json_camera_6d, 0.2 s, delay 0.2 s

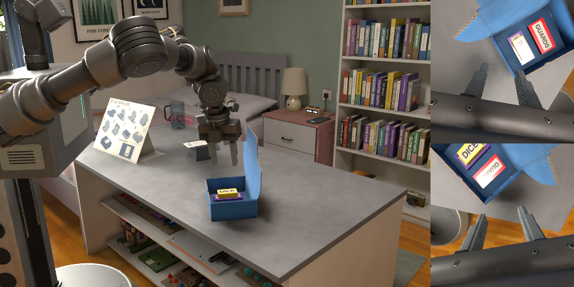R 27 49 1115, 15 90 40, 93 1 -37, 50. L 21 2 1329, 30 93 19, -60 34 -72, 44. Base. Camera 1209, -3 -95 -31
{"right": {"position": [0.027, 0.049, 1.115], "rotation": [0.344, -0.427, 0.836, 0.927, 0.013, -0.374], "gripper": 0.050}, "left": {"position": [0.021, 0.002, 1.329], "rotation": [0.743, -0.100, -0.662, -0.599, 0.341, -0.724], "gripper": 0.044}, "base": [0.000, 0.000, 0.000]}

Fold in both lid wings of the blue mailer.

{"right": {"position": [0.101, 0.028, 1.107], "rotation": [-0.039, -0.411, 0.911, 0.988, -0.153, -0.027], "gripper": 0.050}, "left": {"position": [0.069, -0.045, 1.345], "rotation": [0.234, 0.162, -0.959, -0.953, 0.232, -0.193], "gripper": 0.044}, "base": [0.000, 0.000, 0.000]}
